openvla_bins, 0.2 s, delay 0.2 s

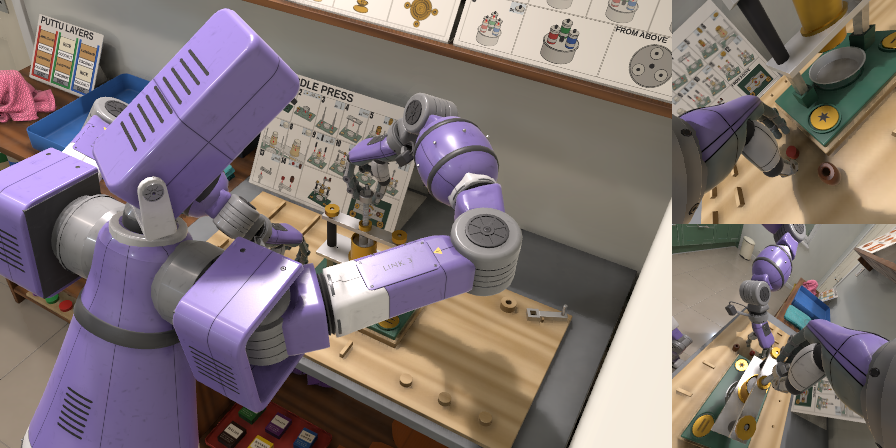R 58 -57 1297, -1 76 65, -85 -35 40, 23, tips 15 27 125, 24 66 125, 6 66 126, -10 40 66. L -103 97 1496, 0 76 65, -74 44 -51, 45, tips 15 -17 124, 24 -76 125, 6 -77 125, -10 -40 66. Base. Camera 1100, 1 -76 -65

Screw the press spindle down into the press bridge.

128 128 128 127 172 166 17 129 136 126 127 127 127 128 124 127 128 128 126 128 128 128 128 128 128 118 128 128 128 128 128 128 128 128 128 128 128 128 128 128 128
